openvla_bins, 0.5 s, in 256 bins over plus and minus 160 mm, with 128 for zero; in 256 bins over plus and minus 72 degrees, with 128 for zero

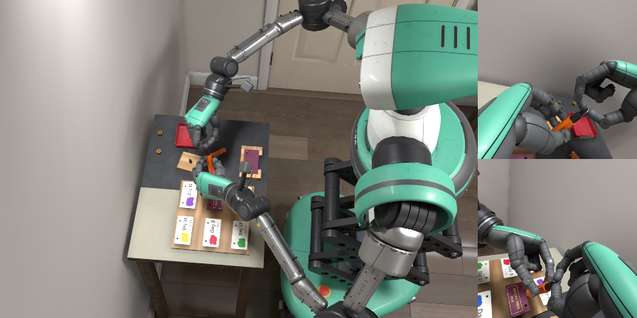R -87 -29 1346, 7 86 50, -70 40 -59, 0, tips 18 36 106, 20 53 108, 6 44 65, -10 41 58, -21 41 52. L -81 9 1357, -7 -52 85, 100 -4 6, 10, tips 17 -32 126, 24 -58 126, 5 -56 126, -10 -43 57, -21 -39 54. Base. Camera 1988, 4 -52 -85

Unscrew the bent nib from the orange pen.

128 129 125 123 63 92 1 128 128 128 128 128 128 128 129 126 127 129 126 128 129 127 128 128 128 128 128 128 0 128 128 128 128 128 128 128 128 128 128 128 128 128 128 128 128 128 128
